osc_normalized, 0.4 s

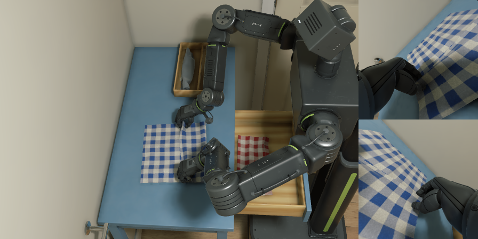R 514 -95 796, 11 1 -99, 99 5 11, 6, tips 13 31 104, 18 49 105, 3 50 105, -10 50 102, -24 51 92. L 482 127 795, 7 1 -100, -100 -6 -7, 10, tips 13 -28 105, 17 -51 105, 3 -51 105, -11 -50 102, -23 -52 92. Base. Camera 336 890 2154, 12 -60 -79, -99 -9 -8

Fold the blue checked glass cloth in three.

[0.031, 0.003, 0.003, 0.001, -0.012, 0.000, 0.61, 0.000, -0.005, -0.003, 0.001, 0.006, 0.000, 0.000, 0.004, -0.001, 0.000, 0.004, 0.000, 0.001, 0.029, 0.000, 0.030, 0.003, -0.003, 0.000, 0.000, 0.000, 0.56, 0.000, 0.013, -0.003, 0.000, -0.015, 0.000, 0.000, -0.014, 0.000, 0.000, -0.022, 0.000, 0.000, -0.015, 0.000, 0.000, 0.000, 0.000]
